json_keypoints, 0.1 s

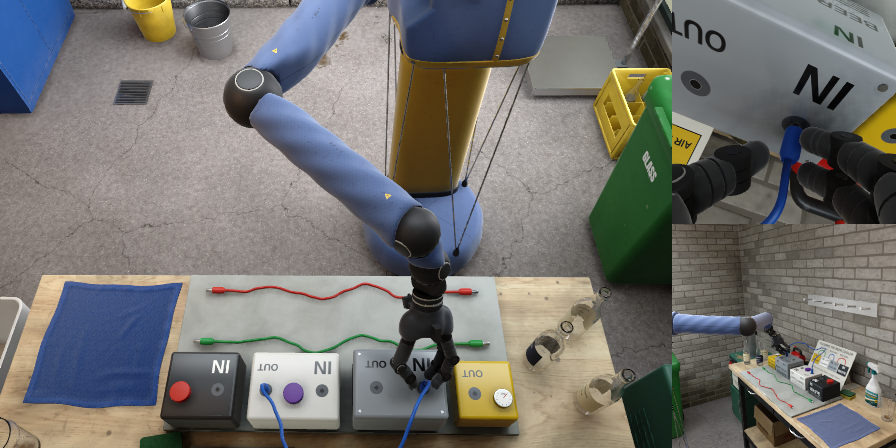R 1012 -222 191, 57 -1 -82, -26 95 -19, 22, tips 0 -23 177, 15 22 178, -15 22 178. Base. Camera 1317 -385 1283, -53 -1 -85, 2 100 -2
{"arm": {"points": [943.9, -221.5, 290.0, 1017.5, -242.1, 195.1, 1006.5, -202.2, 187.3], "thumb": [0.0, -22.9, 176.6], "index": [15.2, 21.7, 178.3], "middle": [-15.2, 21.9, 177.8]}, "base": [0.0, 0.0, 0.000]}

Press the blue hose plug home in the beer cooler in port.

{"arm": {"points": [956.7, -221.7, 298.8, 1020.2, -242.0, 196.8, 1005.6, -203.2, 188.8], "thumb": [0.0, -23.1, 176.6], "index": [15.2, 22.3, 178.5], "middle": [-15.2, 22.1, 178.4]}}
